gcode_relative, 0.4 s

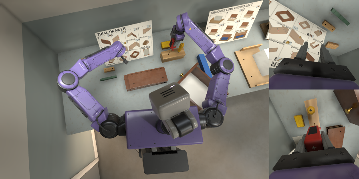R 615 -192 1078, 1 -1 -100, -99 -16 -1, 46. L 568 232 1038, 33 18 -93, -49 87 0, 44. Base. Camera 57 118 2008, 24 -1 -97, -7 -100 -1

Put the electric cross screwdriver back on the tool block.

T1 G91 G1 X-1.3 Y2.6 Z-6.4 A0.0 B0.0 C0.0 S36.3
